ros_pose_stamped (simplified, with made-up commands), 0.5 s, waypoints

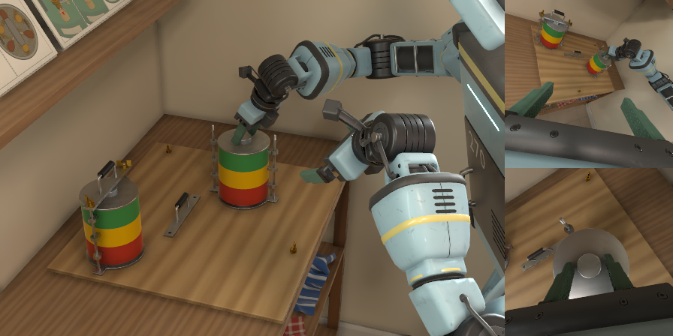R 512 -442 189, 34 -32 -88, -66 -75 2, 50. L 390 71 438, 33 -77 -55, -71 -59 38, 110. Base. Camera 581 1141 1074, -5 -85 -53, -100 6 0
right_pose: {position: {x: 0.5119, y: -0.4419, z: 0.1888}, orientation: {x: 0.909, y: -0.338, z: 0.224, w: 0.095}}
right_gripper: {position: 0.0501}
left_pose: {position: {x: 0.3905, y: 0.0710, z: 0.4382}, orientation: {x: 0.830, y: -0.295, z: 0.323, w: 0.346}}
left_gripper: {position: 0.1100}
base: {forward: 0.0000, left: 0.0000, turn_left: 0.000}

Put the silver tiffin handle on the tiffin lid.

right_pose: {position: {x: 0.5410, y: -0.4235, z: 0.2243}, orientation: {x: 0.917, y: -0.322, z: 0.220, w: 0.086}}
right_gripper: {position: 0.1002}
base: {forward: 0.0002, left: 0.0001, turn_left: 0.000}
